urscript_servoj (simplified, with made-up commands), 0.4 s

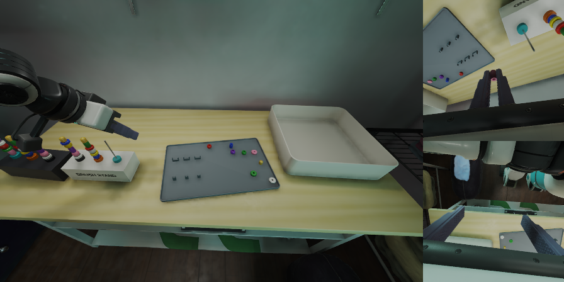R joints 157 70 -99 128 -34 115 -110, 201 -280 355, 0 0 -100, 0 100 0, 128. L joints 102 78 -90 128 80 -72 40, 468 288 198, 51 -13 -85, 23 97 -1, 14. Torso joints 331. Base. Camera 152 9 504, 71 8 -70, 11 -99 0
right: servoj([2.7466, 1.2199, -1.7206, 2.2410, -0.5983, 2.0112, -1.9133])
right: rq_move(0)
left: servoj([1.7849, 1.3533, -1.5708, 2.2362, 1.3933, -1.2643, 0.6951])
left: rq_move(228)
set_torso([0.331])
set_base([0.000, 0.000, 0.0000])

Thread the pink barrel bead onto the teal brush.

right: servoj([2.7465, 1.2204, -1.7207, 2.2410, -0.5993, 2.0118, -1.9143])
left: servoj([1.7960, 1.5155, -1.5101, 2.1930, 1.4121, -1.3480, 0.6603])
left: rq_move(255)
set_base([0.000, 0.000, 0.0001])
